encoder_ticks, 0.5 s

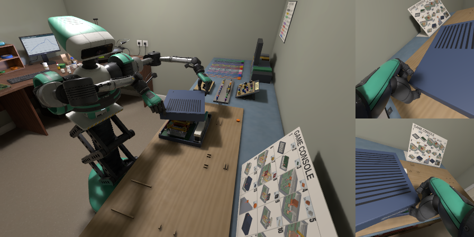R joints 118 3 -99 113 59 -93 132, 414 133 143, 20 21 -96, 95 -28 14, 17, tips 13 27 123, 14 71 125, 7 45 63, -11 43 56, -22 41 51. L joints 107 99 -95 94 120 -54 -25, 481 478 138, 8 -27 -96, -96 25 -15, 18, tips 11 -24 124, 14 -70 125, 7 -45 62, -10 -43 56, -22 -42 51. Torso joints 204. Base. Camera 952 -479 644, -48 68 -55, 82 57 -1
3386,2083,926,3338,2721,991,3552,17,13,27,123,14,71,125,7,45,63,-11,43,56,-22,41,51,3269,3171,968,3117,3411,1428,1759,18,11,-24,124,14,-70,125,7,-45,62,-10,-43,56,-22,-42,51,204,0,0,2048

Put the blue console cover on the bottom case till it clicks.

3386,2082,928,3336,2718,998,3549,2,17,41,120,17,55,121,7,45,64,-11,43,56,-21,41,51,3269,3170,968,3126,3411,1428,1764,3,18,-41,120,18,-54,121,7,-45,62,-10,-43,56,-22,-42,51,204,-11,60,1898
